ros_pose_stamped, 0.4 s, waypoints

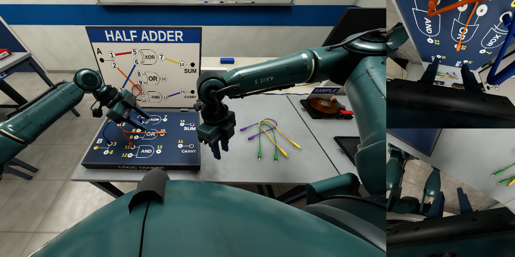R 303 -155 155, -28 -17 -94, 53 -85 -1, 30. L 497 77 144, -14 -56 -81, 96 -27 2, 50. Base. Head -13 50. Camera 104 -18 534, 63 -15 -77, -23 -97 0
right_pose: {position: {x: 0.3034, y: -0.1553, z: 0.1549}, orientation: {x: 0.948, y: 0.272, z: -0.162, w: 0.043}}
right_gripper: {position: 0.0295}
left_pose: {position: {x: 0.4970, y: 0.0767, z: 0.1445}, orientation: {x: 0.760, y: 0.573, z: -0.238, w: 0.191}}
left_gripper: {position: 0.0496}
base: {forward: 0.0000, left: 0.0000, turn_left: 0.000}
head: {pan: -0.234, tilt: 0.872}

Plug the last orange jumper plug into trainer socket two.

right_pose: {position: {x: 0.3033, y: -0.1552, z: 0.1548}, orientation: {x: 0.947, y: 0.272, z: -0.162, w: 0.043}}
left_pose: {position: {x: 0.5096, y: 0.0655, z: 0.1056}, orientation: {x: 0.663, y: 0.614, z: -0.306, w: 0.298}}
base: {forward: -0.0001, left: 0.0000, turn_left: 0.000}
